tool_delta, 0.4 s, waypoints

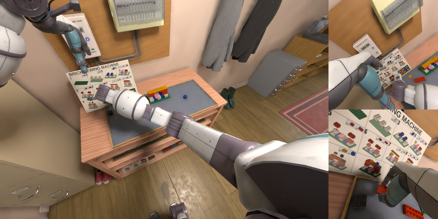R -359 671 585, -1 100 1, -7 -1 100, 11, tips 21 36 152, 25 81 154, 9 54 86. L -324 247 456, 0 100 0, 33 0 -94, 119, tips 22 14 152, 30 -130 154, 6 -130 154. Camera 1496, 0 78 62, 100 0 0

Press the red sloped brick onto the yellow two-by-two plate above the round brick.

R414525458501500486489t505532489i504469488m500500494 L501500500500500500500
